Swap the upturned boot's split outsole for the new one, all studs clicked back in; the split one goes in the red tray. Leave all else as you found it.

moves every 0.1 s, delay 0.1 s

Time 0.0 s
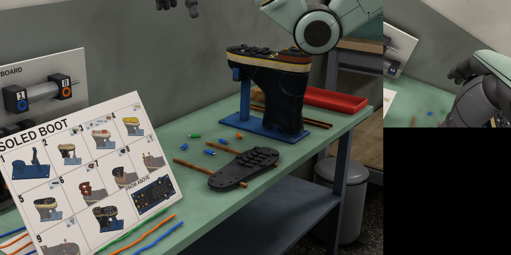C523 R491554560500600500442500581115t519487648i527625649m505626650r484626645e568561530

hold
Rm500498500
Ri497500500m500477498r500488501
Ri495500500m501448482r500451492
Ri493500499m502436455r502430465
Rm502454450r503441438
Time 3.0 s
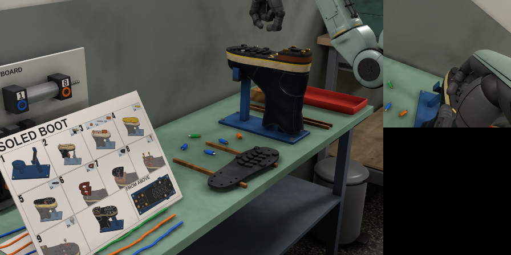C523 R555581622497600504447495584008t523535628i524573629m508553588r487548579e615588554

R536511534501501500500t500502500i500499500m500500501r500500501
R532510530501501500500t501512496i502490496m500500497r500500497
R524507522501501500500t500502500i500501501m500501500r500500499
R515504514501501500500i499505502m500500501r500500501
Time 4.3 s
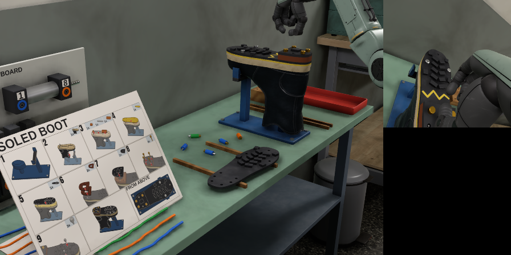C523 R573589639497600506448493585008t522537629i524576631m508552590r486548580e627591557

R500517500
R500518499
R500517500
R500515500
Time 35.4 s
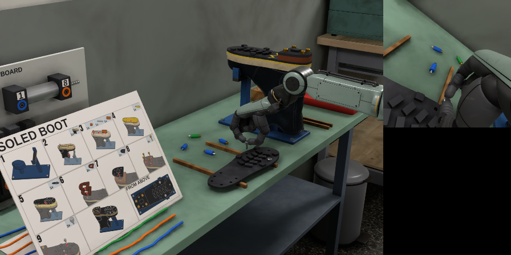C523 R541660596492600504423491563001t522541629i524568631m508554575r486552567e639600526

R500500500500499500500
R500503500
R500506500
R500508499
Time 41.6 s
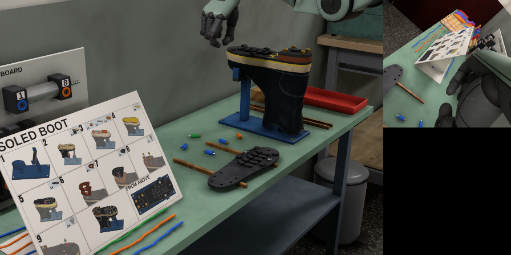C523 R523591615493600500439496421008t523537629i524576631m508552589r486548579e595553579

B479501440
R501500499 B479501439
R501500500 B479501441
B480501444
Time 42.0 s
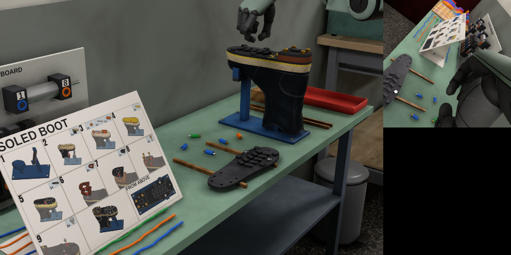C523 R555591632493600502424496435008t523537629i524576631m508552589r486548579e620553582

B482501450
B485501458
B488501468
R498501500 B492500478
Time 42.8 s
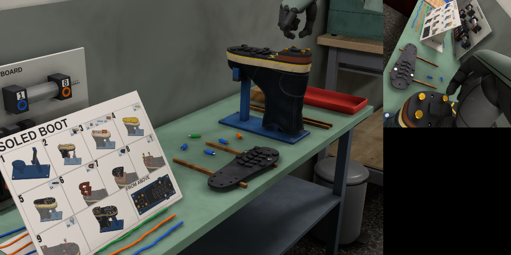C523 R579590639493600503415496447008t523537629i524576631m508552589r486548579e636553580

hold
hold
Rt500498502i499502503m499500502
Rt500490511i499513513m499502516
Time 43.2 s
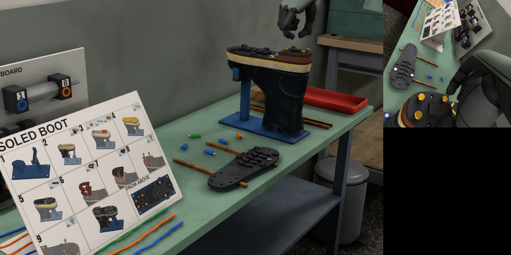C523 R579590639493600503415496447008t523537629i524576632m508552589r486548579e636553580

Rt500473520i499530519m498520544
Rt499461517i503541514m498547555
Rt500462507i507533504m501561540
Rt497476499i507514499m502546517
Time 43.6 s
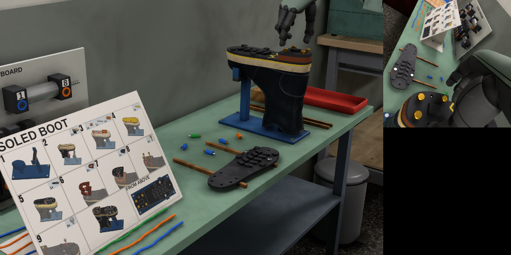C523 R579591639494600503415496447076t522504649i524615651m506583643r486548579e636553580

Ri505505499m502529502
Rm501515500
hold
hold
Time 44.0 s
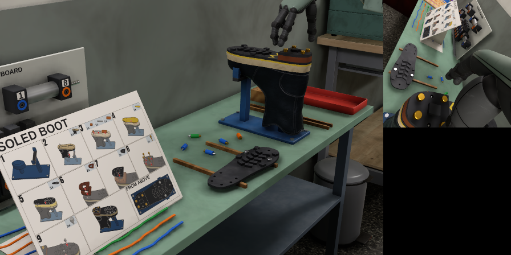C523 R579591639493600503415496447115t519487647i530622650m508624650r486548579e636553580

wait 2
R500502500500498500500t500508501i500498500m500498499
R501504500500496500500t500510501i500495500m500494499
R501506500501494500500t500509501i500492500m500491500
R501507501501492500500t500506500i501495498m500494500
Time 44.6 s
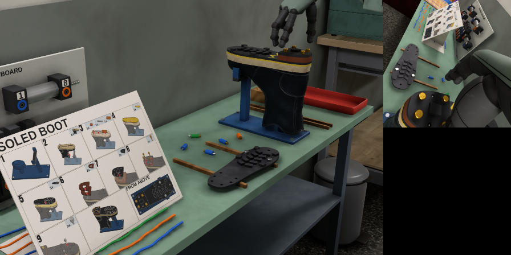C523 R579591639493600503417496445107t519494648i530617652m508623650r486548579e636552580

R501508501501491500500t500503500m500494500
R501508501501491499500i500503499m500495500
R501509500502490499500t500501500i500501500m500499500
R501509500501491500500t500500501m500498500
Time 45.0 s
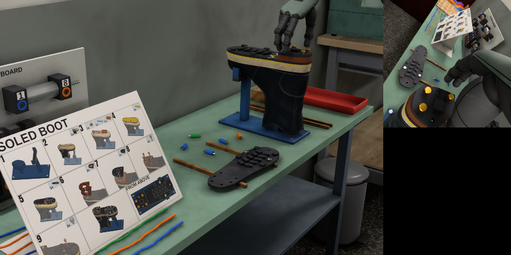C523 R580595640493600503425497434095t520499648i531613650m508614650r486548579e634548582

R501512500501493500500m500499500
R501514501501495500500
R500514500
R500511500500499500500t500500499
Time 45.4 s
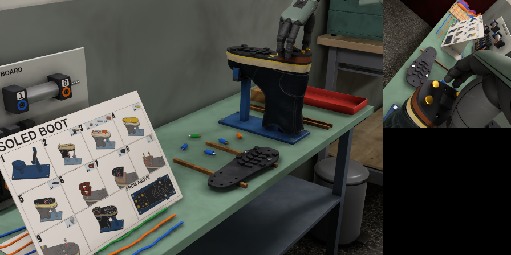C523 R580600640493600504433498426094t520499649i531613650m508613650r486548579e633544584

R500506500
hold
hold
hold
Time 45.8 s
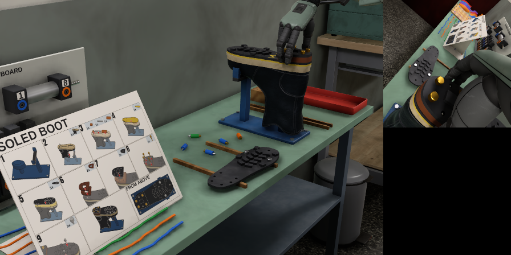C523 R580603640493600504433498425094t520499648i531613650m508613650r486548579e632543584

Rt500503500i500499500m500498500
Rt500507500i500495500m500495500
Rm500495500
Rt500507500i500495500m500495500
Rt500506500i500495500m500495500
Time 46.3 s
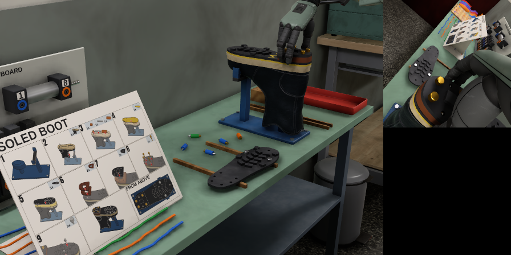C523 R580603640493600504433498425083t520506648i531608650m508608650r486548579e633543584

Rt500506500i500495500m500495500
Rt500505500i500495500m500495500
Rt500500501i500495500m500501500
Ri500495500m500501500
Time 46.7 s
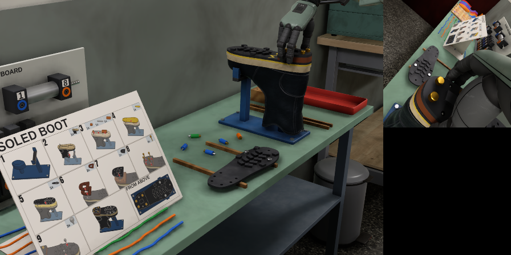C523 R580603640493600504433498425075t520510648i531602650m508605650r486548579e633543584

Rt500506500i500499500m500497500
Rt501517499i500495500m500492499r500501497
Rt501527497i499490499m500488498r500500496
Rt501528496i499488499m500487498
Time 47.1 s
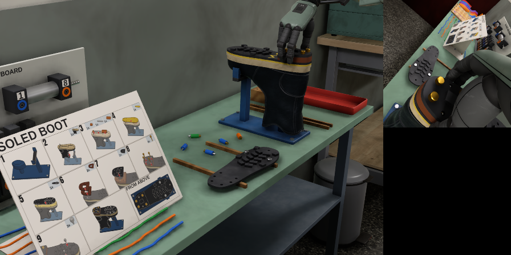C523 R580603640493600504433498425073t520511649i531601650m508605650r486549578e633543584

R500496500i499487499m500486498r500500497
R500493500r500500497
R500489500r500500497
R500487500i499487499r500501497
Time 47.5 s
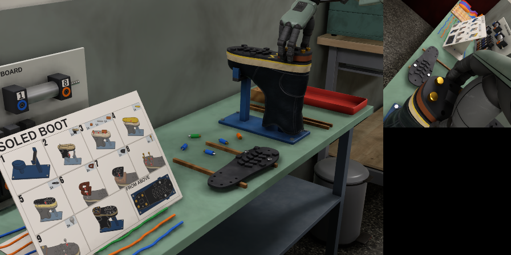C523 R580602640493600504433498425071t520512649i531601650m508604649r486549574e633543584

R500487500r500501497
R500487500
R500488499r500501497
R500490499
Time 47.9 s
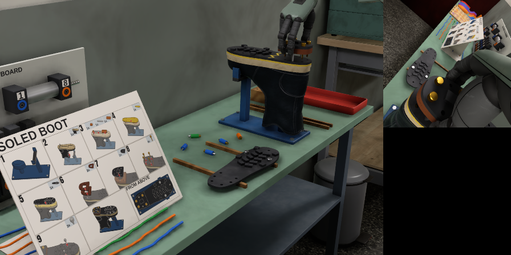C523 R580596640493600504433498425071t520512649i531601650m508604649r486550570e633543584

hold
Rr500502499
hold
hold
R497498496500502500500
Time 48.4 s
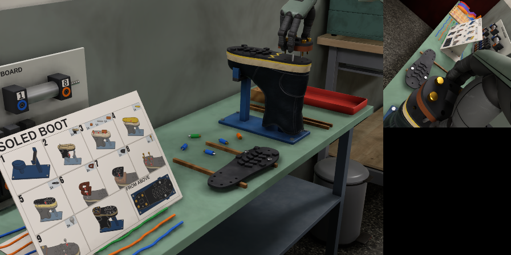C523 R580595640493600504433498425071t520512649i531601650m508604649r486552568e632543584

R492498491500505500500
R486499482500508500500
R482498476500510500500
R478498470500512500500
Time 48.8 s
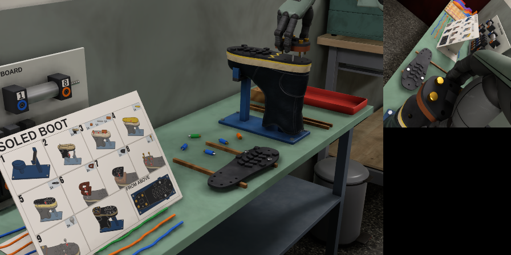C523 R577594636493600505428498430071t520512649i531601650m508604649r486552568e632550580

R477499466500514500500
R476501464499516500500
R474505462499517500500
R473510461499518500500
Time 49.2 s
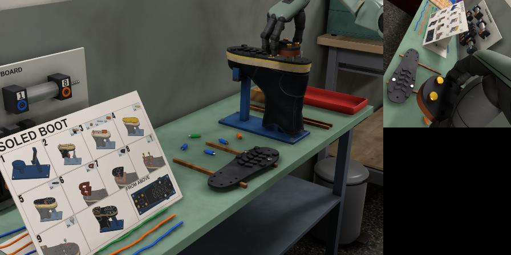C523 R567594622495600506415499447071t520512649i531601650m508604649r486552568e631565567

R474517462499518501500
R475523464500518501500
R476528465500519500500
R477530466500519500500
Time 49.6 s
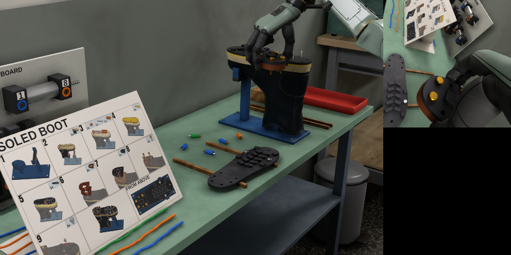C523 R554603603497600507403499477071t520512649i531601650m508604649r486552568e631582546

R478532466500519501500
R478533467500519501500
R478535468500518500500
R478536468500518500500
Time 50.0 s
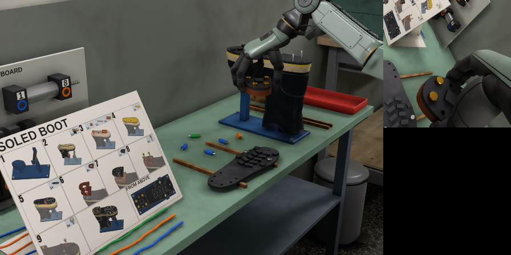C523 R545615590499600507400499502071t520512649i531601650m508604649r486552568e633588533

R478537468500519501500
R478537468500519501500t502527496
R479536468500518500500
R479536469500518500500
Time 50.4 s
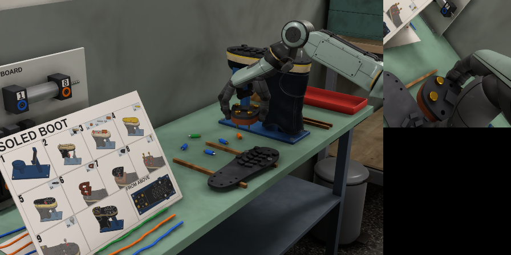C523 R535632576501600506405499531071t520512649i531601650m508604649r486552568e635593521

R478537469500519500500
R478536470500518500500
R481533473501515501500
R486528479501512501500
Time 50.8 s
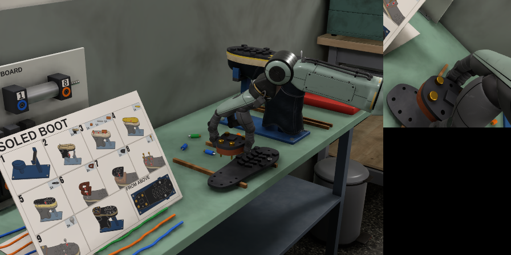C523 R526648562503600505417500556071t520512648i531601650m508604649r486552568e632593513

R492520488500507500500
R497512496
R500506500500501500500
hold
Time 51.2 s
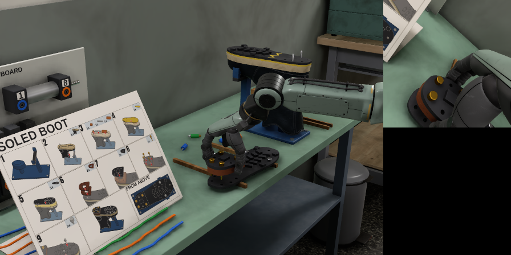C523 R522657556503600506424499565071t520512648i531601650m508604649r486552568e628592511

hold
R501501499500499501500
R501504499500498501500
R501506500
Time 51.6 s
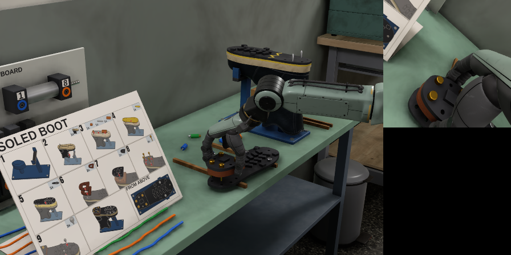C523 R522659556503600506424498565071t520512648i531601650m508604649r486552568e628592511

R501507500500499500500
R500507500
R500506500
R500505500
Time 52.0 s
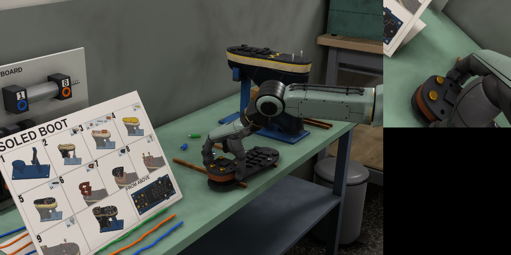C523 R522662556503600506423498564071t520512648i531601650m508604649r486552568e628592511

R500506500
R500506500
R500504500
hold
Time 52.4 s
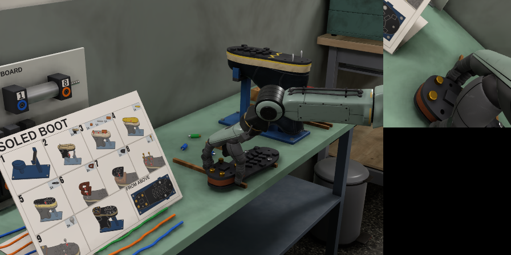C523 R522664556503600506423498564071t520512648i531601650m508604649r486552568e628592511

R501500499
hold
hold
R500501500t501520498i499490500m499489499
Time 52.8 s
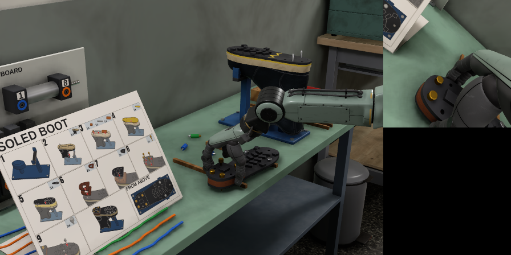C523 R522665556503600506423498564071t520512648i531601650m508604649r486552568e628592511

Rt500507500i500497500m500496500
Rt500499500i500501500m500501500
hold
Ri500501500m500501500
Rt500499500i500501500m500501500
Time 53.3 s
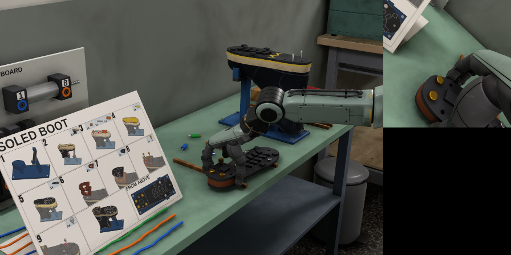C523 R522665556502600506423498564075t520510648i531603650m508606650r486552568e628592511

R500495500t500498500i500503500m500503500
R500489500t500492500i500507500m500507500r500498503
R500479501t500490500i500509500m500509500r500497507
R501471502500501500500t499489500i500510500m500510500r500497508
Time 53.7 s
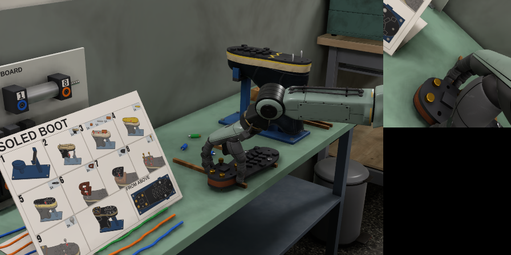C523 R522662556503600506423498564085t520505649i531608650m508611650r486551569e628592511

R505465508500505501500i500506500r500499507
R509462516499509501500m500502500r500499505
R512461523499513501500m500499500
R514460528500516501500m500498500r500500502
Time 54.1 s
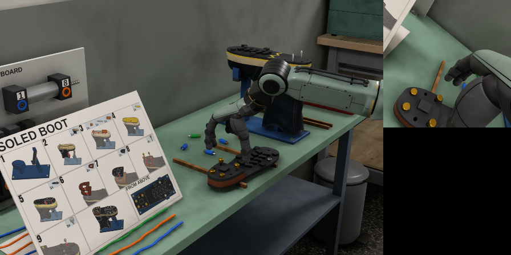C523 R525646561501600505430497571102t519496648i531616650m508619650r486548578e630593511

R515460531500518500500m500498500
R515460531500518500500m500498500
R515460531500518501500
R516460531500518501500
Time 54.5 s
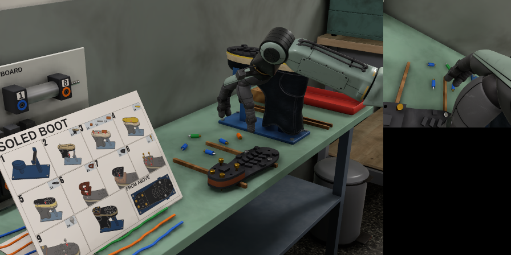C523 R532629574501600504451497587101t519496648i531616650m508616650r486549580e628592515

R516460532500518500500
R516462532500518500500
R517464534500518501500
R517466535500518501500
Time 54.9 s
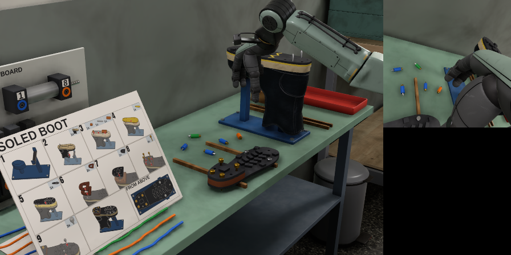C523 R539612588500600504476496597100t519496648i531616650m508616650r486549580e623588520

R518469536500518501500
R519473537500518500500
R520478538500518500500
R520481539500518501500
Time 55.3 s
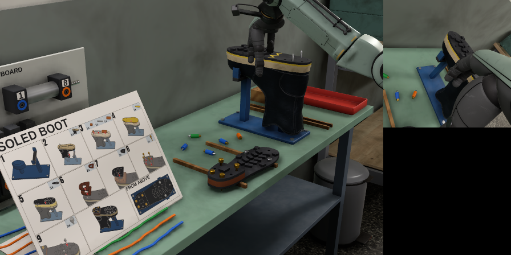C523 R547599604499600503504497600100t519496648i531616650m508616650r486549580e617582529

R521486541500518501500
R522491542500518501500
R523497544501518501500
R524502546501517501500
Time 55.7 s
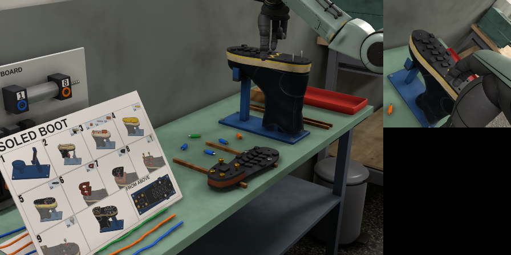C523 R556594622498600503531498595100t519496648i531616650m508616650r486549580e613575540

R524504546500517501500
R523505545500517501500
R520508539501515501500
R516512530501511501500
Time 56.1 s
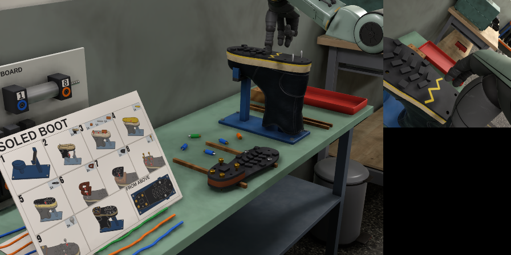C523 R566596642497600503555499584100t519496648i531616650m508616650r486549580e612567552

R509516517501506501500
R503517506501502500500
R500515500
R499512499
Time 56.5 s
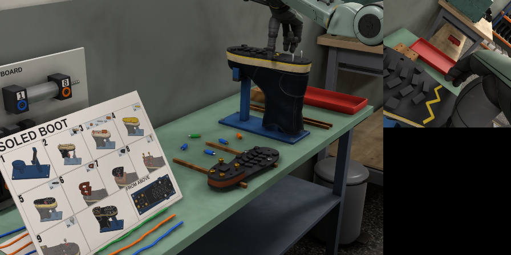C523 R570603649497600504562499579100t519496648i531616650m508616650r486549580e613563557

R500507499
hold
R500500500
hold
Rt500503500i500498500m500498500
